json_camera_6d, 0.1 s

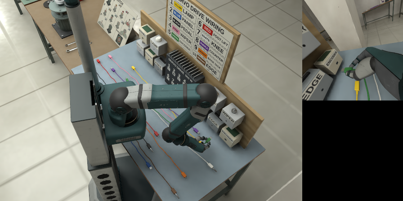R 301 219 1437, 68 -15 71, 54 77 -35, 3, tips 16 33 124, 16 59 125, 7 45 63. Base. Camera 2158, 0 -59 -80
{"arm": {"position": [0.301, 0.219, 1.437], "rotation": [0.495, -0.625, -0.604, 0.536, 0.767, -0.354], "gripper": 0.003, "thumb": [0.016, 0.033, 0.124], "index": [0.016, 0.059, 0.125], "middle": [0.007, 0.045, 0.063]}, "base": [0.000, 0.000, 0.000]}

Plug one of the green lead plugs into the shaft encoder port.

{"arm": {"position": [0.343, 0.242, 1.435], "rotation": [0.500, -0.616, -0.609, 0.510, 0.778, -0.368], "gripper": 0.000, "thumb": [0.017, 0.050, 0.119], "index": [0.018, 0.043, 0.119], "middle": [0.006, 0.045, 0.063]}, "base": [0.000, 0.000, 0.000]}
